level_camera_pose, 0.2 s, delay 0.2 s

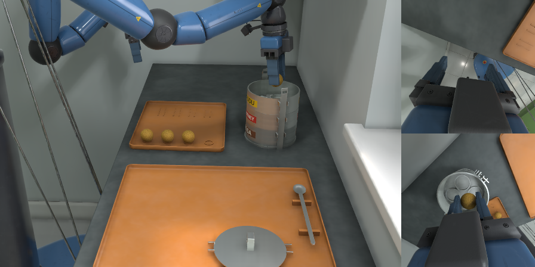R 213 479 1282, 12 99 -7, -46 -1 -89, 35. L -219 527 1655, 13 99 11, 13 9 -99, 94. Base. Camera 1494, 0 45 89, 100 0 0
R553620570512599493454499411035 L445632664513599511513509401094 B500500500

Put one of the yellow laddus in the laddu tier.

R561622571512599492446500416034
